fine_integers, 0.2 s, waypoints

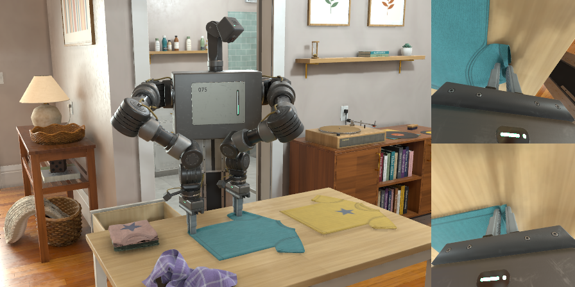R 399 -142 814, 1 0 -100, -94 -34 -1, 12. L 259 51 814, 0 0 -100, -95 -33 0, 14. Base. Camera 1910 -262 1445, -97 13 -21, 14 99 -1
39874,-14213,81419,-25607,18063,-46,1190,25873,5051,81448,25561,-18202,11,1432,0,0,0

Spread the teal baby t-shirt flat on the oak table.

40096,-14116,81205,-25700,18051,22,890,26290,5234,81237,25618,-18188,-89,932,-6,0,-1
